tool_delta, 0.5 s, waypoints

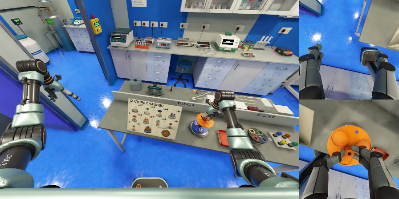R 415 637 383, 0 100 0, 96 0 27, 12, tips 0 -16 145, 12 12 146, -12 13 146. L -534 472 429, -3 100 9, 100 3 0, 126, tips 0 75 145, 12 -74 147, -12 -74 147. Base. Head 0 48. Camera 808, 0 75 67, 100 0 0

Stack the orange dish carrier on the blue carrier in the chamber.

R500500527500500500488t500509497i500494497m500492497 L500500500m500500500 B500500500 E501500
